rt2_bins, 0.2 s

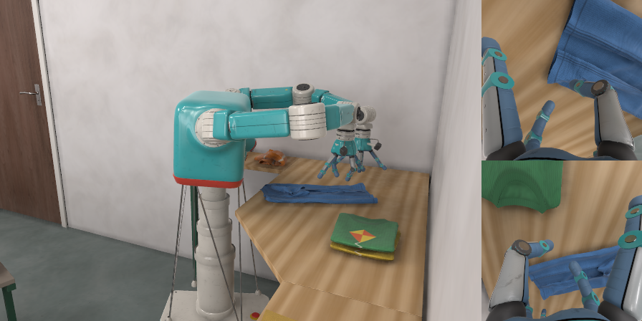R 461 -205 147, 0 -1 -100, -53 85 0, 35, tips 0 -24 123, 96 0 108, 0 24 123, -93 0 111. L 582 57 95, 0 -3 -100, -29 -96 3, 34, tips 0 24 123, 93 0 111, 0 -24 123, -96 0 109. Base. Camera 197 -1480 564, -6 96 -28, 100 6 0

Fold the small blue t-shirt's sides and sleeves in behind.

0 128 128 128 128 128 128 184 128 128 128 128 128 128 128 128 128 128 128 128 127 141 130 131 127 109 186 128 128 128 128 128 128 128 128 128 128 128 128 128 128 128
